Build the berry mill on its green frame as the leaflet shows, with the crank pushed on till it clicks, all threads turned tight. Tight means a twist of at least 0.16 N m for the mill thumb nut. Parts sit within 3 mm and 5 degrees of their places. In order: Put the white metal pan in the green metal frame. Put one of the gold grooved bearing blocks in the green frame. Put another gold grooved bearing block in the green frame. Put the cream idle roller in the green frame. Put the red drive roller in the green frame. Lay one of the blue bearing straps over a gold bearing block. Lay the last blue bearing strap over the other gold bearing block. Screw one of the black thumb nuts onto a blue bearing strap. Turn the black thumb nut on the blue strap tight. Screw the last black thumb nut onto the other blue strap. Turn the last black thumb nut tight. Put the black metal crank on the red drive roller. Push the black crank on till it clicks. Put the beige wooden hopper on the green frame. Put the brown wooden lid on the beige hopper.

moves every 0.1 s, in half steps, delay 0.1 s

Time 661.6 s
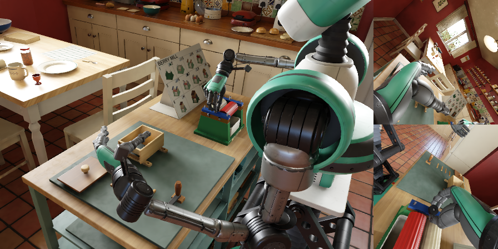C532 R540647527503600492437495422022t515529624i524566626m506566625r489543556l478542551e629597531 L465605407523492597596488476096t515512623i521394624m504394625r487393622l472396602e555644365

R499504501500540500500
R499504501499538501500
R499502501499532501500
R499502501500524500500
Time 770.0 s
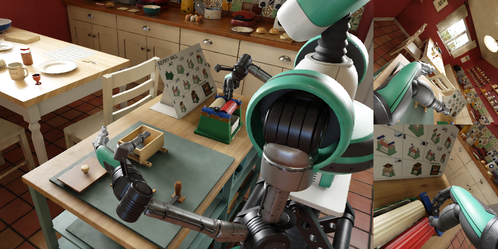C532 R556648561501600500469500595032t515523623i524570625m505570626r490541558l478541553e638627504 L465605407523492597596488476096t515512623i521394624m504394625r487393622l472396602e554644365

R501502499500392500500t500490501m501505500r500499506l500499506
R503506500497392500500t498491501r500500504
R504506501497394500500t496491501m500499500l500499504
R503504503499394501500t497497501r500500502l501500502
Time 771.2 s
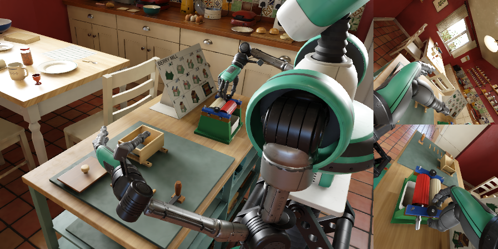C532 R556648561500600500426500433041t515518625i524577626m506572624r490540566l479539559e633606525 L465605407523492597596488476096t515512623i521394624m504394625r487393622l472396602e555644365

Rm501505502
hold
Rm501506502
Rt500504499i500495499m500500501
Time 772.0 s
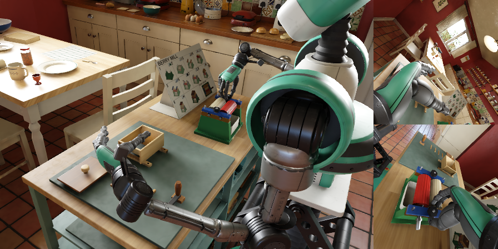C532 R557648560500600500426500433030t515523625i524568626m506568625r490540566l479539559e633606525 L465605407523492597596488476096t515512623i521394624m504394625r487393622l472396602e555644365

R500502500500504500500t501500500i500493500m500495500
R500500500500506500500i500494500m500494500
R500498500500510500500i499499500m500494500
R501498501500518500500i499499499m500494500
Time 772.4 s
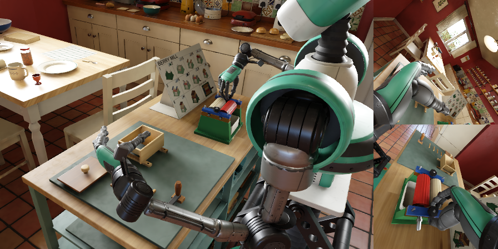C532 R556648560500600500423500436025t515522625i524563626m506562626r490540566l479539559e634607524 L465605407523492597596488476096t515512623i521394624m504394625r487393622l472396602e555644365

R501500501500550500500t501512498i499492498m500496498l500500499e537512477
R501502501500582500500t502522494i498487496m499492495r500500497l500500497
R503502500500600500500t503531490i498483495m499487493
R503500500500604500500i497484494m499487493r500500497e556526448
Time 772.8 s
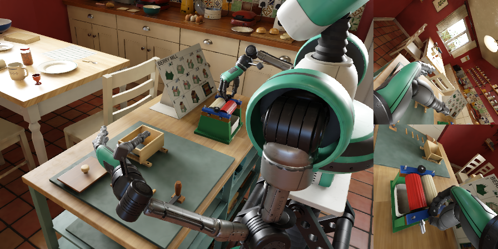C532 R556648561501600500404501472022t514525624i524562626m506562626r490540564l479539558e641609520 L465605407523492597596488476096t515512623i521394624m504394625r487393622l472396602e555644365

R501500499501606499500r500500497l501501498
R501502499503606500500t507527491i496484494l501501498
R501500499503606500500r500500497l501501498e504538462
R500500497501604501500t508528491r500500497l500500498
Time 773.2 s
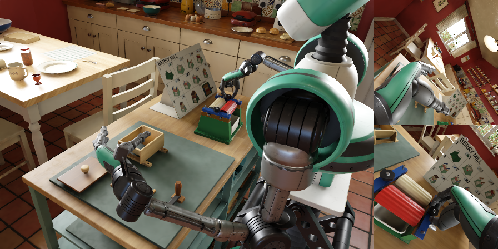C532 R557648561501600500411500545020t512526624i524562626m506561625r490540561l479540555e650613511 L465605407523492597596488476096t515512623i521394624m504394625r487393622l472396602e555644365

R500502497500604500500
R499500496500606500500r500501498l500500498
R499500496501606499500
R497500494501606499500
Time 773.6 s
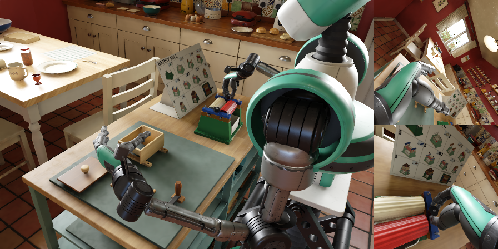C532 R557648561500600500465500594020t513526624i524562626m506561625r491540558l479540553e644622507 L465605407523492597596488476096t515512623i521394624m504394625r487393622l472396602e555644365

R497500494501606499500i497483493r499501499l500501499
R494500494500598500500
R494498494499562499500
R494498494499524499500t508527491r500501499l500501499
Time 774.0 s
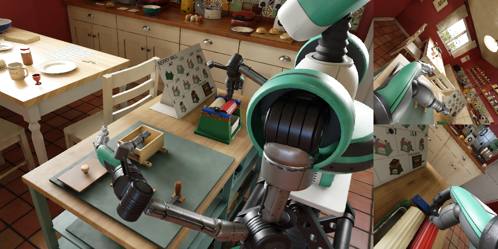C532 R557648561499600501534500594020t513527624i524562626m506562625r490541557l478541552e625629507 L465605407523492597596488476096t515512623i521394624m504394625r487393622l472396602e555644365

hold
hold
Rt506520494i498486496m500489496r500501500
R493500496500496500500t501507499i499495499m500496499r499500500
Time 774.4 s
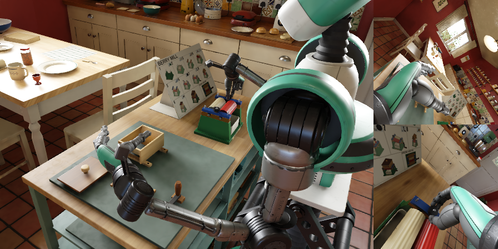C532 R558648561500600501538499592021t514527624i524563626m506562625r490542556l478542551e621630507 L465605407523492597596488476096t515512623i521394624m504394625r487393622l472396602e555644365

R493500496500492500500t499499500i500501500m500501500r500499500
R494500497499484499500t499498500r500499500
R496500499499450499500t500498500i500501499m500501499
R496500499499416499500t500497500i500501499m500501499
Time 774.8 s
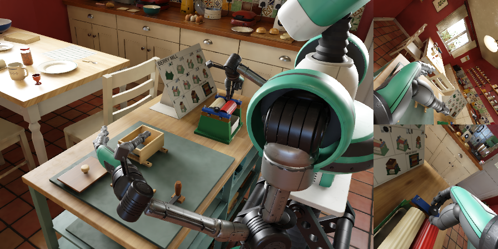C532 R557648561500600501530499595025t513525624i524566626m505565626r490541556l478542551e623629507 L465605407523492597596488476096t515512623i521394624m504394625r487393622l472396602e555644365

R499500499497398500500t500495500i500506499m500505499r500500502l500499501e600466503
R501502499499394501500t500490500i500510500m500510499r500499504l500498503
R503504500500392500500t499490500m501510500r500501505l501498506
R501504499500392500500t499489500m501505500r500499506l501499503
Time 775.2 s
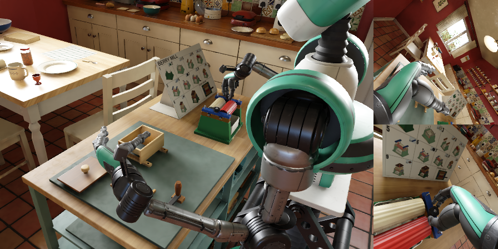C532 R556648560500600500460500592035t517523624i524573625m505572625r490541559l478541553e640623507 L465605407523492597596488476096t515512623i521394624m504394625r487393622l472396602e555644365

R503506500499392499500t497490500i500501500l500500502
R503506503499394501500t496491500m500499500r500498503l500500502
R501504504499394501500t497498500r500500502e505462530
R500498503500394503500t499505501r500500502
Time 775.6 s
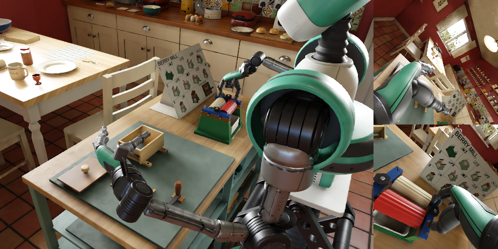C532 R557648560501600500408501539048t515512624i524575626m506575625r490540564l478540557e651614510 L465605407523492597596488476096t515512623i521394624m504394625r487393622l472396602e555644365

R499498499499392501500t500507501l500500502
R497500494499392501500t501505500
R497500494497392500500
R499498499497400500500i502507501l501499501
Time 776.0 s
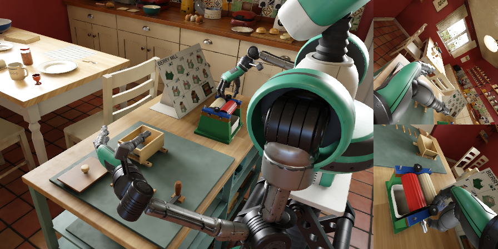C532 R557648561501600501406501465039t515518624i523570625m506574625r490540566l478540559e645606520 L465605407523492597596488476096t515512623i521394624m504394625r487393622l472396602e555644365

R497498497497436500500i501507501
R500500497500474500500i500501500m501504501
hold
Rm501505502
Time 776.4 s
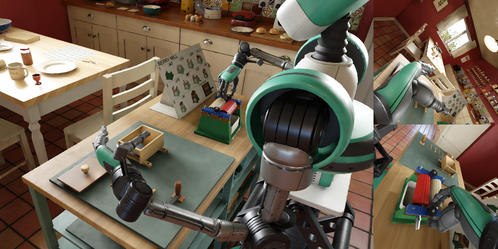C532 R556648561500600500427500432040t515519624i524576626m506572624r490540566l479539560e634604526 L465605407523492597596488476096t515512623i521394624m504394625r487393622l472396602e555644365

Rt500503501i500497500m500500502
R500502500500502500500t500505500i500495500m500497501
Rt500505500i500495500m500496501
R500502500499504499500t500505500i500494500m500495500
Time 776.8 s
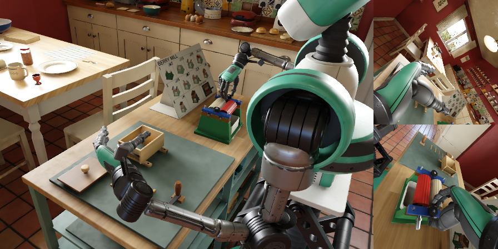C532 R557648560500600500426500433034t515522624i524572626m506570625r490540566l479539560e634604526 L465605407523492597596488476096t515512623i521394624m504394625r487393622l472396602e555644365

Rt500504500i500494500m500495500
R500500500500504500500t500499500i500494500m500495500
R500500500500506500500i500494500m500495500
R500500500500510500500i500494500m500495500
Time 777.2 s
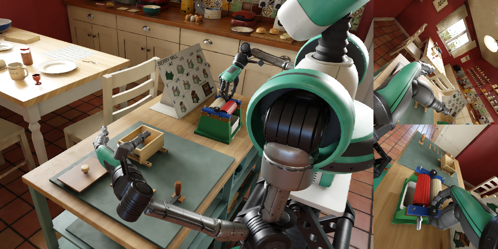C532 R557648560500600500425500434026t515523625i524565626m506565625r490540566l479539560e635604526 L465605407523492597596488476096t515512623i521394624m504394625r487393622l472396602e555644365

R500500500501518499500t500501500i500498500m500499500
R501500501501546499500t501512498i499495498m500496498r500501499l500500499e541506481
R501500501501576501500t502523494i498491496m499491495r500500497l500500497
R501500501501594501500t503529491i497486495m499487494
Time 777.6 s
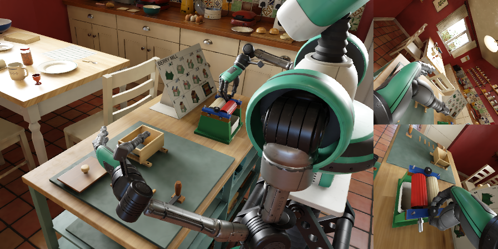C532 R557648560501600500411501454023t515525624i524563625m506563625r490540565l479539559e639605524 L465605407523492597596488476096t515512623i521394624m504394625r487393622l472396602e555644365

R501498501501598501500t503527491r500500497l501500497e556518454
R500500500500598500500i497485495m500486494r500500497l501501497
R500500500500598500500r500500497
R500500500500596500500t504526491r500500497l500500498
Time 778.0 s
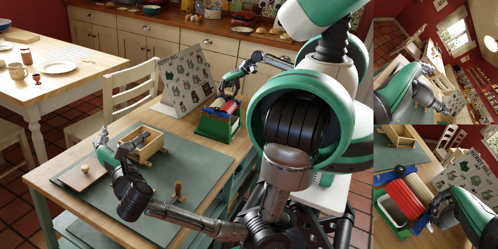C532 R557648560501600500402501522021t514527624i524562625m506562625r490540561l479540555e651608515 L465605407523492597596488476096t515512623i521394624m504394625r487393622l472396602e555644365

R500500500500596500500r500500497l500500498e494536475
R501500499500598500500
R500500497501600499500
R500500497501598499500r500501498l500501498
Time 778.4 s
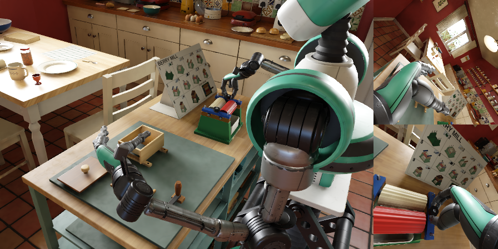C532 R557648561500600500439500579021t514527624i524562625m507563625r490540558l479540553e650615510 L465605407523492597596488476096t515512623i521394624m504394625r487393622l472396602e555644365

R500500497501592499500
R500498497500560500500
Rt506526491r499502499l500501499
R500500497
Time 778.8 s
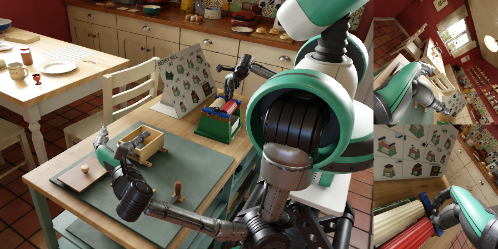C532 R557648561499600501487499599020t512527624i523562625m507563625r491541557l478541551e640621510 L465605407523492597596488476096t515512623i521394624m504394625r487393622l472396602e555644365

hold
R500498497499506499500t509526491m498484493r500501500
R500500497499530499500
R500500497499556499500
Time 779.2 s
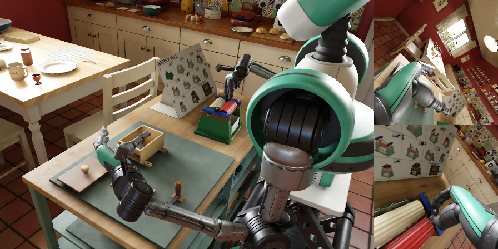C532 R557648561500600501490499600020t513527624i524562625m506563625r490542556l478542551e639622510 L465605407523492597596488476096t515512623i521394624m504394625r487393622l472396602e555644365

R499500496499570499500
R499498496499568499500
R499498496500544497500
R499498496500518497500
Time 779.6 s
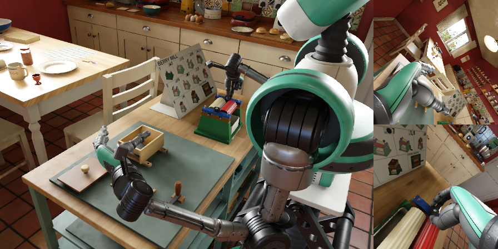C532 R557648561500600501535500594020t512527624i524562625m505563626r490543556l478542551e626626510 L465605407523492597596488476096t515512623i521394624m504394625r487393622l472396602e555644365

hold
hold
Rt508520494i498489496m501488495
R500500494499498501500t503507499i499496499m500496499
R500500494499494501500t500499500i500501500m499500500
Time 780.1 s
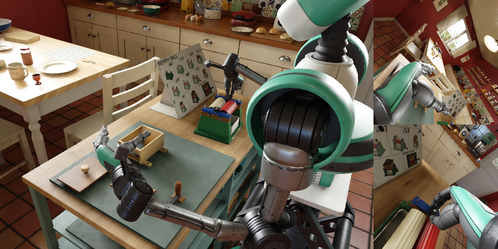C532 R557648561500600501538499593020t512527624i524562625m505563626r490543556l478542551e624627510 L465605407523492597596488476096t515512623i521394624m504394625r487393622l472396602e555644365

R500500497499484499500i500501500m499501500
R501500499499450499500t500498500i500501500e552482506
R501500499499414499500t500497500i500501500m500501500
R501500499499396499500t501494500i499506500m500506500r500499501l500499501
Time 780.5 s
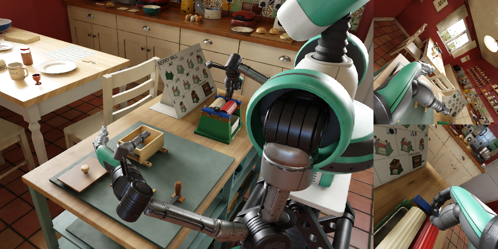C532 R557648561500600501514499599025t512525624i524565626m504566626r490543556l478542551e634623511 L465605407523492597596488476096t515512623i521394624m504394625r487393622l472396602e554644365

R501502499499390499500t501490500i499512499m501511499r500499504
R501502499497390500500t502489500i500510499m502509499l500499504
R503504500499390501500i500505499m502504499r500499507l501499503
R504506501499390501500t499491501l501499506
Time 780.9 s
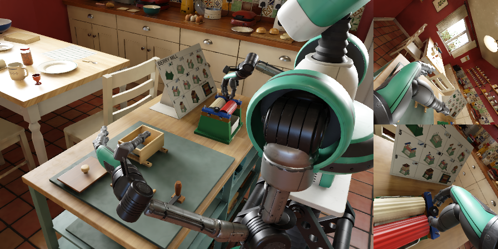C532 R556648560501600500449501586038t516521623i523575625m505575625r490541559l478541552e647616511 L465605407523492597596488476096t515512623i521394624m504394625r487393622l472396602e554644365

R503506503500388500500t498494501i500499501r500499505l500500503
R499500504500390503500t499502501r500500502l500500503
R499498501499390501500t500505500r500500502l500500502
R499498499499390501500t500506500r500500501l501499502e454472547
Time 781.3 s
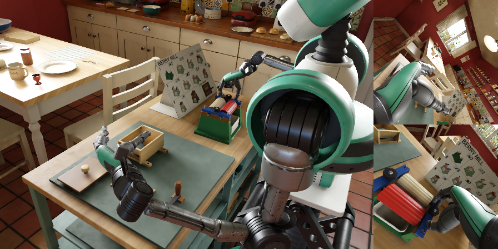C532 R557648560501600501403501524047t515513625i523575626m506575625r490540565l478540557e652606515 L465605407523492597596488476096t515512623i521394624m504394625r487393622l472396602e554644365

R499498496499396501500i502502500
R499498496499432501500i503506500
Ri502506500
Ri501503500
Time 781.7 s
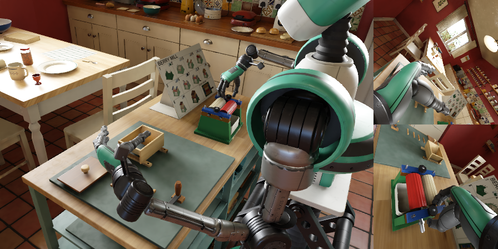C532 R557648561500600501409501459041t515518625i524573625m506575625r490540566l479539559e643602523 L465605407523492597596488476096t515512623i521394624m504394625r487393622l472396602e555644365

Ri499500500m500501501
Rt500503500i499498500m500499501
Rt500506500i499495500m500496501
Rm500495500
